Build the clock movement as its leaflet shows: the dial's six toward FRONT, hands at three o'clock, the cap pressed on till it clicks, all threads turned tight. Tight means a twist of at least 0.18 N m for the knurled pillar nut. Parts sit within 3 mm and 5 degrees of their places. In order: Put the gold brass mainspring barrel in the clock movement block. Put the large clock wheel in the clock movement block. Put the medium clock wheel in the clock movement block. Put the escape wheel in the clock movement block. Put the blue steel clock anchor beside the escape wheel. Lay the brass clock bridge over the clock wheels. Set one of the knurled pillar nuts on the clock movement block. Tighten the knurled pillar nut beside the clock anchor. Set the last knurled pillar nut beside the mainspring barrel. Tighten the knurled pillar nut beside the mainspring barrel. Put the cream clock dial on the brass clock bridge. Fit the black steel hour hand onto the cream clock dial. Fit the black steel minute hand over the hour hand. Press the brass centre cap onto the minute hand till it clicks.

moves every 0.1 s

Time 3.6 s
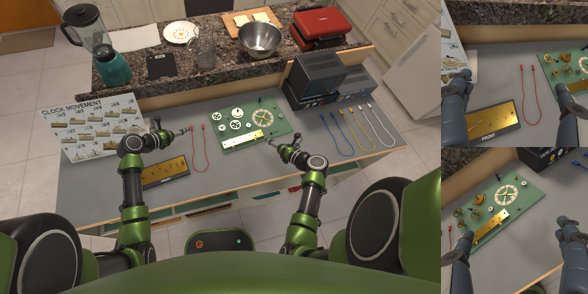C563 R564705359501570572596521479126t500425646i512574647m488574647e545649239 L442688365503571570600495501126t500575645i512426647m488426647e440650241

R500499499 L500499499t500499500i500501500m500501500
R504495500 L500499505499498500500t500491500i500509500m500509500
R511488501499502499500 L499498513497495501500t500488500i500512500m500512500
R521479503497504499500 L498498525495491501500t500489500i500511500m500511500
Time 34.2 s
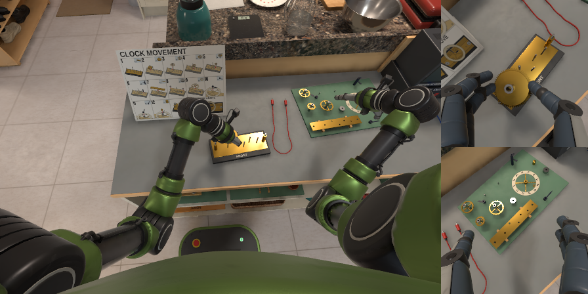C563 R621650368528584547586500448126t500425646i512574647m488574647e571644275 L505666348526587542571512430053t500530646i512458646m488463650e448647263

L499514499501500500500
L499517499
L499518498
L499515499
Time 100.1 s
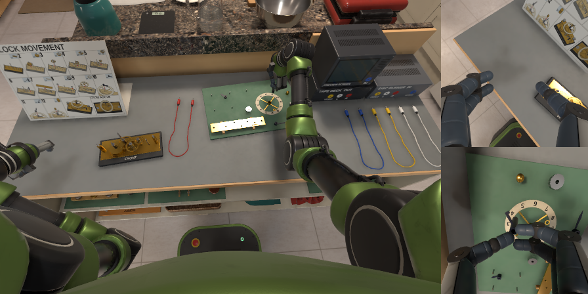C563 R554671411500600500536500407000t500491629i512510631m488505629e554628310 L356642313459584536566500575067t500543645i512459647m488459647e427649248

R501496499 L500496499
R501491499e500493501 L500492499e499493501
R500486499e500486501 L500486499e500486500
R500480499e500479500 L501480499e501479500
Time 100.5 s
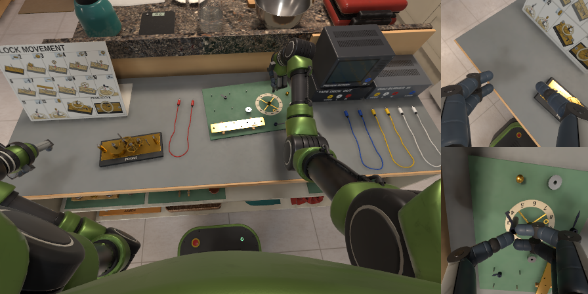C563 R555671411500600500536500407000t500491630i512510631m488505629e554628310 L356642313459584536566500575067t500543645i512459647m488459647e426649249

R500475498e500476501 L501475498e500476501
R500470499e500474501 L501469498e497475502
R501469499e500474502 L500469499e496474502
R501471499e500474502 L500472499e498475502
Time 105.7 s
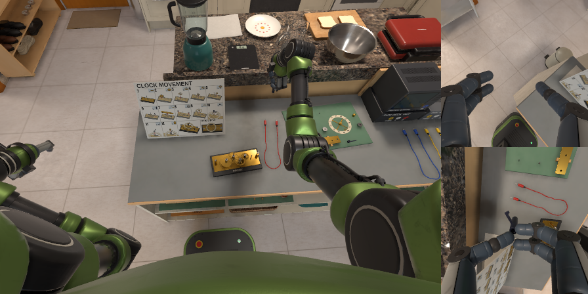C563 R555671411500600500536500407000t500491630i512510632m488505629e558628310 L356642313459584536566500575067t500543645i512459647m488459647e431649248

B500560500
B501558500
B501555500
B500551500
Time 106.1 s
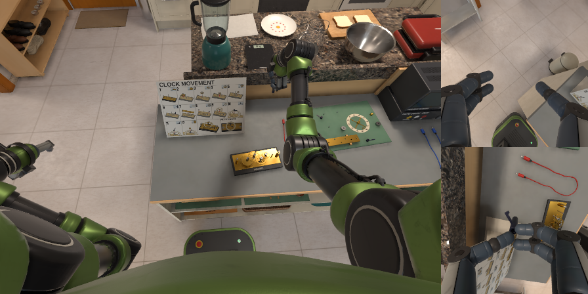C563 R555671411500600500536500407000t500491630i512510632m488505629e558628310 L357642313459584536566500575067t500543645i512459647m488459647e430649249

B500547500
B500543500
B500538500
B500533500
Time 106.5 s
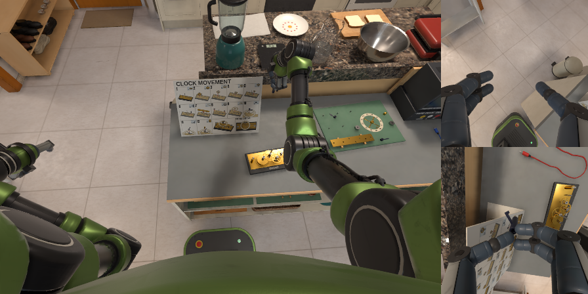C563 R555671411500600500536500407000t500491630i512509632m488505629e557628310 L357642313460584536566500575067t500543645i512459647m488459647e430649249

B500527500
B500522500
B500516500
B500510500
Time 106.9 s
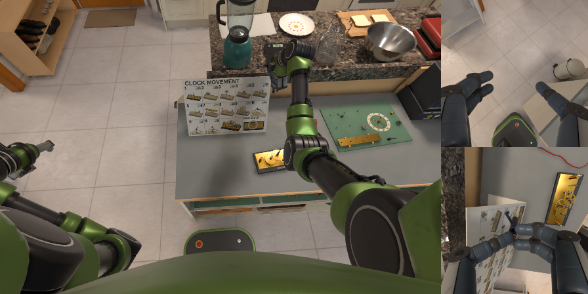C563 R555671411500600500536500407000t500491630i512509632m488505629e555628309 L357642313460584536566500575067t500543645i512459647m488459647e428649248

B500505500
hold
hold
hold
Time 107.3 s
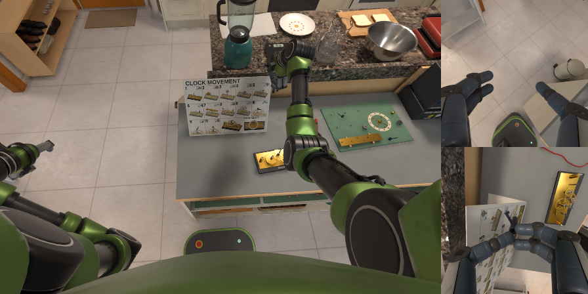C563 R555671411500600500536500407000t500491630i512509632m488505629e555628309 L357642313459584536566500575067t500543645i512459647m488459647e427649248

hold
hold
R501501497500497500500
R502504495500494500500
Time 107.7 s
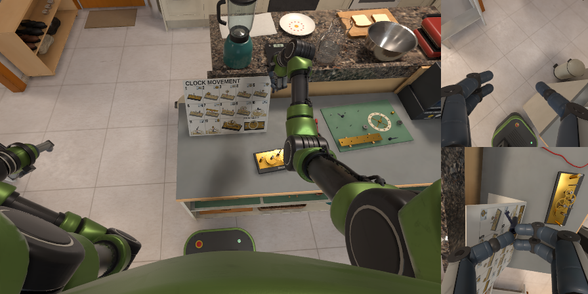C563 R555671411500600500538500407000t500491630i512509632m488505629e555628309 L356642313459584536566500575067t500543645i512459647m488459647e427649248

R505508492500490500500
R506511490500487500500
R507514487500483500500
R508516485500480500500
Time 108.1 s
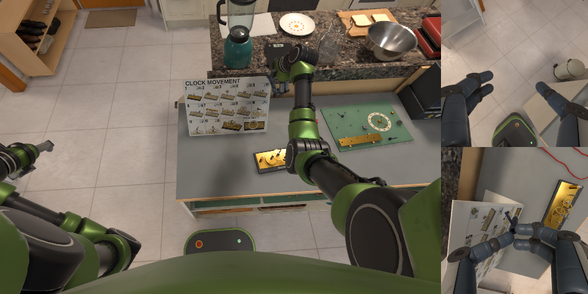C563 R556676408500600500553499415000t500491630i512509632m488505629e556630307 L356642313459584536566500575067t500543645i512459647m488459647e427649248

R509519483500476500500
R510522481500473501500
R510524480500471501500
R511525479500470501500
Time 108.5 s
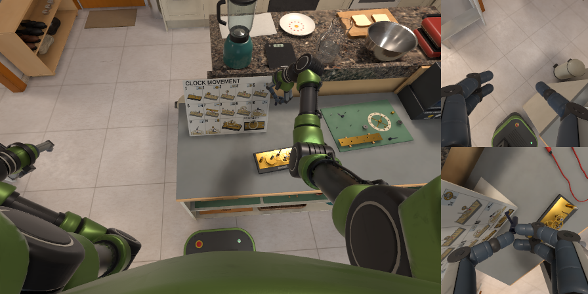C563 R560684401500600500578500437000t500491630i512509632m488505629e559631305 L356642313459584536566500575067t500543645i512459647m488459647e427649248

R511524478500470500500
R511524478500470500500
R511524479500470500500
R511524479500470500500
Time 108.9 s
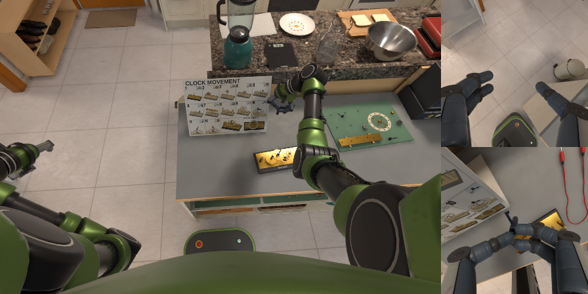C563 R564693394500600500595500470000t500491630i512509632m488505629e561632304 L356642313459584536566500575067t500543645i512459647m488459647e427649248

R512523480500470500500
R512522480500470500500
R512521481499470500500
R512520481499470500500
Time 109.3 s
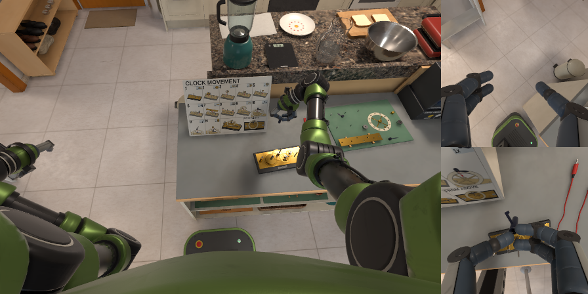C563 R568701387500600500600500507000t500491630i512509631m488505629e564630305 L356642313459584536566500575067t500543645i512459647m488459647e427649248

R511518481499469500500t500504497i500495497
R511518480499469501500
R511516481500470501500
R511516481500470500500t500504498
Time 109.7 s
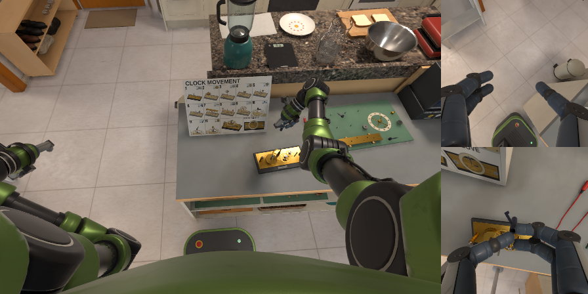C563 R572708381499600500590500543000t500491630i512510632m488505629e566628308 L356642313459584536566500575067t500543645i512459647m488459647e427649248

R511516481500470500500
R511515482501470499500
R512513484501470499500
R512512485501470499500m500499500
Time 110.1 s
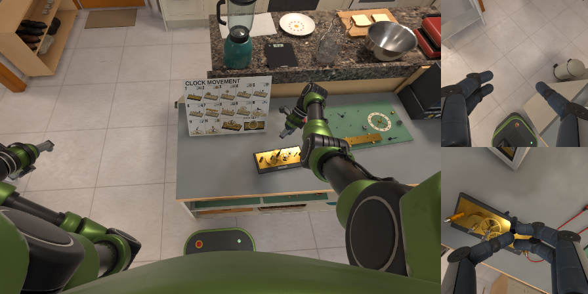C563 R576714375500600501568499573000t500491630i512510632m488505629e566627309 L356642313459584536566500575067t500543645i512459647m488459647e427649248

R512510486501470499500t500505497i500494496
R512509488501470498500t500504497
R512507489501470498500t500503498i500495497m500500501
R512504491501470499500
